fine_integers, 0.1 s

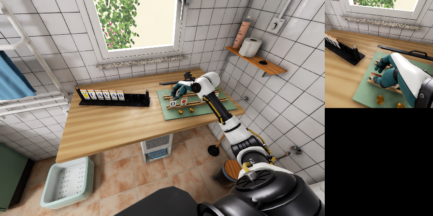R 545 -361 99, 13 51 -85, 97 -26 -1, 16, tips 15 31 124, 24 62 126, 7 61 125, -10 40 66, -21 39 60. Base. Camera 90 -42 570, 62 -33 -72, -45 -89 2
54526,-36055,9907,-21657,-16625,-6149,1560,1485,3102,12415,2427,6185,12569,668,6140,12538,-1014,4000,6575,-2115,3874,5954,0,0,0

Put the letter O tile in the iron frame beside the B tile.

54511,-36042,8147,-21676,-16635,-6174,791,1483,3492,12414,2323,5602,12564,667,5656,12534,-1021,3989,6570,-2075,3881,5961,-14,8,1
